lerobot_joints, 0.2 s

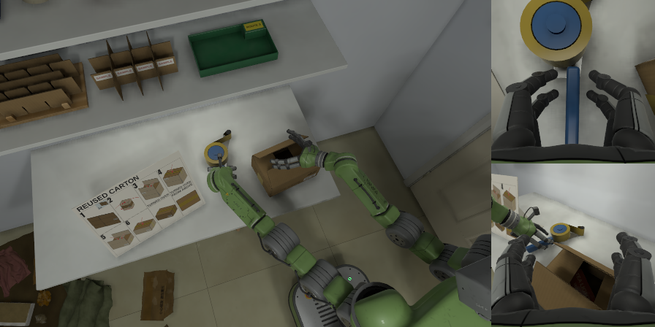R joints -26 4 67 43 35 -56 85, 686 168 231, 69 62 -37, 67 -74 0, 126, tips 19 -74 146, 18 74 146, -18 74 147, -18 -74 146. L joints 24 44 28 21 44 -83 71, 747 406 45, 48 -14 -86, -28 -96 0, 47, tips 19 31 147, 18 -31 147, -18 -32 146, -18 31 147. Torso joints 657. Base. Camera 198 504 1335, 39 -15 -91, -33 -94 1
{"right_j1.pos": -25.8, "right_j2.pos": 4.3, "right_j3.pos": 66.9, "right_j4.pos": 42.7, "right_j5.pos": 35.4, "right_j6.pos": -56.2, "right_j7.pos": 84.6, "right_grip.pos": 100, "right_thumb_x.pos": 18.6, "right_thumb_y.pos": -73.6, "right_thumb_z.pos": 146.2, "right_index_x.pos": 18.4, "right_index_y.pos": 74.3, "right_index_z.pos": 146.4, "right_middle_x.pos": -18.4, "right_middle_y.pos": 74.1, "right_middle_z.pos": 146.9, "right_ring_x.pos": -18.4, "right_ring_y.pos": -74.3, "right_ring_z.pos": 146.4, "left_j1.pos": 24.1, "left_j2.pos": 44.2, "left_j3.pos": 28.0, "left_j4.pos": 20.9, "left_j5.pos": 44.4, "left_j6.pos": -83.3, "left_j7.pos": 70.7, "left_grip.pos": 37, "left_thumb_x.pos": 18.5, "left_thumb_y.pos": 31.2, "left_thumb_z.pos": 146.8, "left_index_x.pos": 18.4, "left_index_y.pos": -31.4, "left_index_z.pos": 146.6, "left_middle_x.pos": -18.4, "left_middle_y.pos": -31.9, "left_middle_z.pos": 146.4, "left_ring_x.pos": -18.4, "left_ring_y.pos": 31.3, "left_ring_z.pos": 146.6, "t1.pos": 656.5, "forward.pos": 0.0, "left.pos": 0.0, "turn_left.pos": 0.0}

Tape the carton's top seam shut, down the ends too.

{"right_j1.pos": -25.8, "right_j2.pos": 4.3, "right_j3.pos": 67.0, "right_j4.pos": 42.7, "right_j5.pos": 35.4, "right_j6.pos": -56.2, "right_j7.pos": 84.6, "right_grip.pos": 100, "right_thumb_x.pos": 18.9, "right_thumb_y.pos": -74.2, "right_thumb_z.pos": 146.0, "right_index_x.pos": 18.4, "right_index_y.pos": 74.3, "right_index_z.pos": 146.3, "right_middle_x.pos": -18.4, "right_middle_y.pos": 74.0, "right_middle_z.pos": 146.9, "right_ring_x.pos": -18.4, "right_ring_y.pos": -73.8, "right_ring_z.pos": 146.2, "left_j1.pos": 24.1, "left_j2.pos": 44.4, "left_j3.pos": 26.2, "left_j4.pos": 20.8, "left_j5.pos": 43.8, "left_j6.pos": -81.2, "left_j7.pos": 69.4, "left_grip.pos": 30, "left_thumb_x.pos": 18.5, "left_thumb_y.pos": 26.2, "left_thumb_z.pos": 146.8, "left_index_x.pos": 18.4, "left_index_y.pos": -26.4, "left_index_z.pos": 146.6, "left_middle_x.pos": -18.4, "left_middle_y.pos": -26.9, "left_middle_z.pos": 146.4, "left_ring_x.pos": -18.4, "left_ring_y.pos": 26.3, "left_ring_z.pos": 146.6, "t1.pos": 656.5, "forward.pos": -0.1, "left.pos": -0.1, "turn_left.pos": 0.0}
